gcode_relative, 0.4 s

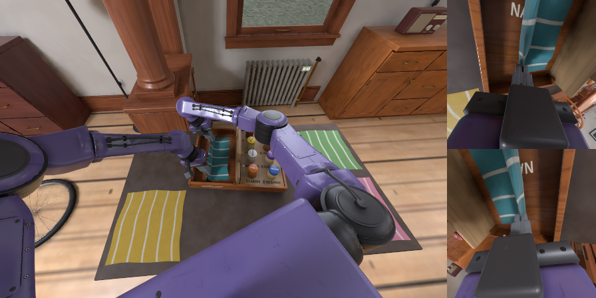R 575 -176 54, -19 -35 -92, 43 81 -40, 2. L 417 -91 53, -19 -35 -92, -43 -81 40, 2. Base. Head -25 55. Camera 116 -31 640, 52 -24 -82, -42 -91 0

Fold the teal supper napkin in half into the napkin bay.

T1 G91 G1 X4.6 Y9.3 Z-11.2 A-0.5 B0.4 C-0.1 S3.1
T2 G91 G1 X4.8 Y9.6 Z-11.2 A-0.6 B0.5 C0.1 S3.1
